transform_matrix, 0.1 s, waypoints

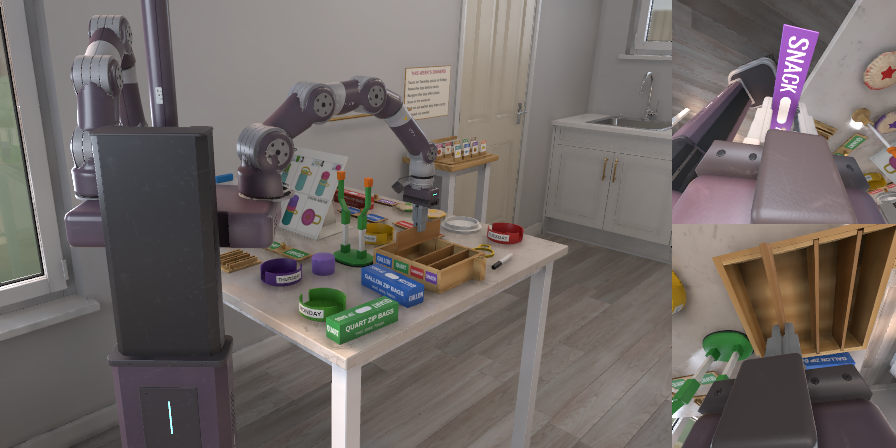R 363 -596 1009, 0 0 -100, -72 -69 0, 5. L 355 209 1071, -1 1 -100, 86 -51 -1, 33. Base. Camera -1260 -354 1555, 95 0 -32, 0 -100 0
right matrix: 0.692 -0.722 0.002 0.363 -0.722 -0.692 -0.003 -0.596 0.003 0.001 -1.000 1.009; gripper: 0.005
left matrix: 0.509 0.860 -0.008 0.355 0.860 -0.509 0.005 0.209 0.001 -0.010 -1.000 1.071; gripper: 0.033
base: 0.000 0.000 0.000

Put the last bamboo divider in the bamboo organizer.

right matrix: 0.696 -0.718 0.008 0.363 -0.718 -0.696 0.007 -0.592 0.001 -0.011 -1.000 1.002; gripper: 0.000
left matrix: 0.514 0.858 -0.010 0.354 0.858 -0.514 0.001 0.210 -0.004 -0.009 -1.000 1.071; gripper: 0.030
base: 0.000 0.000 0.001
